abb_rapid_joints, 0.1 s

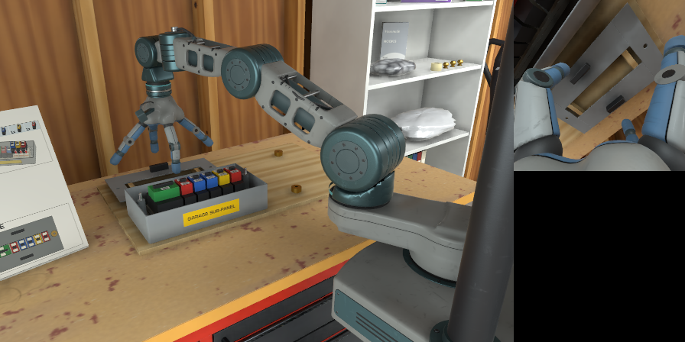R joints -23 8 57 37 0 85 21, 727 206 85, 2 1 -100, 100 -9 2, 136, tips 0 -77 158, 124 0 138, 0 77 158, -124 0 138. Torso joints 578. Base. Camera -246 622 476, 75 -54 -39, -59 -81 -1
MoveAbsJ [-23.4,8.1,56.9,36.8,-0.1,85.2,20.5], vmax, fine, tool0;
g_MoveTo 135.5;
Set_thumb [0.0,-77.1,157.8];
Set_index [123.5,0.0,138.3];
Set_middle [0.0,77.4,157.6];
Set_ring [-124.1,0.0,137.8];
Set_torso [578.2];
Set_base [0.0,0.0,0.0];

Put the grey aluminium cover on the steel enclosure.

MoveAbsJ [-20.4,3.7,56.3,40.2,2.0,82.4,19.8], vmax, fine, tool0;
g_MoveTo 135.7;
Set_thumb [0.0,-77.3,157.7];
Set_index [122.8,0.0,139.0];
Set_middle [0.0,77.8,157.6];
Set_torso [577.1];
